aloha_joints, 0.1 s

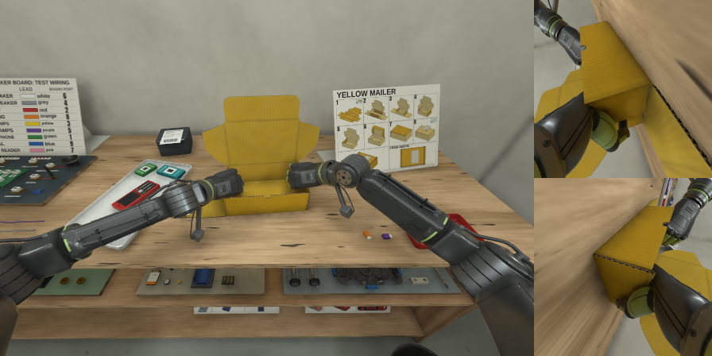R joints 59 35 -56 89 63 -48 -72, 637 -105 36, 81 -4 -59, -7 98 -16, 3, tips 14 37 123, 22 56 124, 3 54 126, -12 53 121, -28 54 109. L joints 63 44 -74 104 23 -35 -20, 615 120 43, 88 16 -45, -18 98 0, 0, tips 16 -37 106, 19 -51 108, 7 -45 63, -10 -43 56, -22 -42 51. Torso joints 293. Base. Head 0 39. Camera 104 1 473, 78 0 -63, 0 -100 0
[1.098, 0.772, -1.293, 1.815, 0.394, -0.605, -0.353, 0.00, 0.016, -0.037, 0.106, 0.019, -0.051, 0.108, 0.007, -0.045, 0.063, -0.010, -0.043, 0.056, -0.022, -0.042, 0.051, 1.034, 0.603, -0.986, 1.557, 1.096, -0.835, -1.260, 0.03, 0.014, 0.037, 0.123, 0.022, 0.056, 0.124, 0.003, 0.054, 0.126, -0.012, 0.053, 0.121, -0.028, 0.054, 0.109, 0.293, 0.000, 0.000, 0.000, 0.002, 0.679]

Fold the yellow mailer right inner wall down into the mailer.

[1.078, 0.771, -1.292, 1.808, 0.370, -0.597, -0.347, 0.00, 0.021, -0.059, 0.091, 0.024, -0.031, 0.092, 0.007, -0.045, 0.063, -0.010, -0.042, 0.056, -0.022, -0.042, 0.051, 1.016, 0.617, -0.975, 1.563, 1.105, -0.797, -1.284, 0.00, 0.020, 0.073, 0.104, 0.020, 0.041, 0.117, 0.004, 0.041, 0.120, -0.012, 0.050, 0.120, -0.028, 0.053, 0.109, 0.292, 0.000, 0.000, 0.000, 0.004, 0.682]
